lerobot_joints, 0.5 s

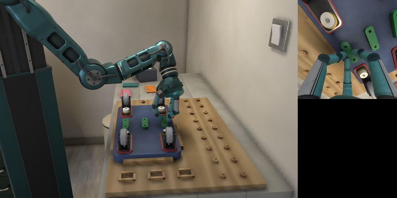R joints -74 30 79 -39 -101 -115, 263 416 879, -5 -10 -99, -100 5 4, 15, tips 0 -12 152, 18 11 153, -12 7 152. Torso joints 705. Base. Camera 922 -137 1323, -75 53 -40, 59 81 -1
{"j1.pos": -74.4, "j2.pos": 29.7, "j3.pos": 79.2, "j4.pos": -38.6, "j5.pos": -101.5, "j6.pos": -115.3, "grip.pos": 10, "thumb_x.pos": 0.0, "thumb_y.pos": -11.7, "thumb_z.pos": 151.5, "index_x.pos": 18.3, "index_y.pos": 10.6, "index_z.pos": 153.4, "middle_x.pos": -12.1, "middle_y.pos": 7.0, "middle_z.pos": 151.8, "t1.pos": 704.6, "forward.pos": 0.0, "left.pos": 0.0, "turn_left.pos": 0.0}

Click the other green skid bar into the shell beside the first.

{"j1.pos": -74.4, "j2.pos": 29.6, "j3.pos": 77.5, "j4.pos": -38.4, "j5.pos": -100.1, "j6.pos": -114.2, "grip.pos": 0, "thumb_x.pos": 0.0, "thumb_y.pos": -10.7, "thumb_z.pos": 151.2, "index_x.pos": 11.0, "index_y.pos": 6.2, "index_z.pos": 150.2, "middle_x.pos": -9.3, "middle_y.pos": 5.1, "middle_z.pos": 150.5, "t1.pos": 704.5, "forward.pos": -0.1, "left.pos": 0.0, "turn_left.pos": 0.0}
